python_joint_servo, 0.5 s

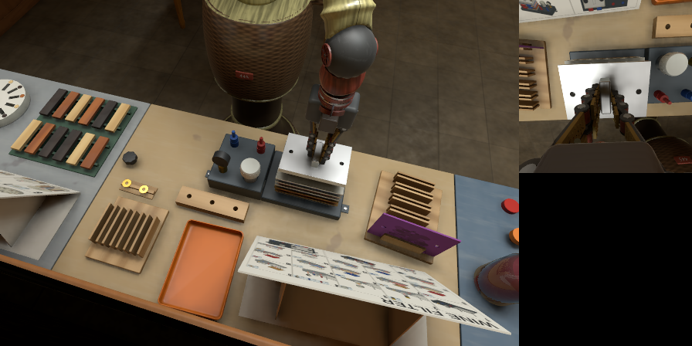R joints -28 29 11 101 0 38 30, 548 275 176, 1 0 -100, -4 -100 0, 17. Torso joints 279. Base. Camera 983 227 785, -49 -10 -87, -23 97 2
arm.servo_j([-0.488, 0.506, 0.188, 1.763, -0.001, 0.671, 0.531])
arm.gripper.move(0.017)
torso.move(0.279)
base.move(0.000, 0.000, 0.000)

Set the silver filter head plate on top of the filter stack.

arm.servo_j([-0.487, 0.520, 0.197, 1.759, -0.001, 0.651, 0.531])
arm.gripper.move(0.000)
